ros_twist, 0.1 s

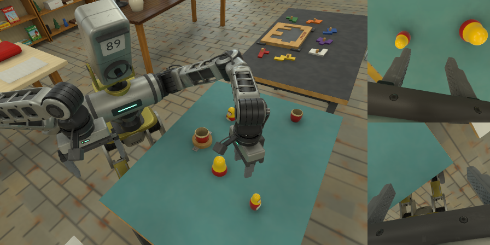R 377 -143 257, 0 0 -100, 0 -100 0, 110. L 533 216 162, 0 0 -100, -98 22 0, 53. Base. Camera 830 -73 730, -67 28 -69, 46 88 -10

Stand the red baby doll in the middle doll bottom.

right_twist: {linear: {x: 0.000, y: 0.000, z: 0.000}, angular: {x: 0.00, y: 0.00, z: 0.00}}
right_gripper: {position: 0.110}
left_twist: {linear: {x: 0.139, y: 0.017, z: -0.107}, angular: {x: -0.03, y: -0.03, z: -1.63}}
left_gripper: {position: 0.053}
cmd_vel: {linear: {x: 0.000, y: 0.000}, angular: {z: 0.00}}
